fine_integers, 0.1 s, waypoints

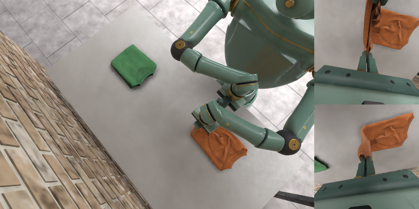R 370 52 1028, 31 -5 -95, 9 100 -2, 3. L 494 45 1026, 5 -5 -100, 9 99 -4, 5. Base. Camera 729 101 1979, -16 -26 -95, -74 67 -6
37019,5185,102797,1204,28183,-532,310,49426,4530,102615,1414,30860,-694,488,0,0,0

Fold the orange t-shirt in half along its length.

37120,3066,102797,1217,28200,-585,0,49526,2411,102615,1407,30842,-728,627,0,1486,-4
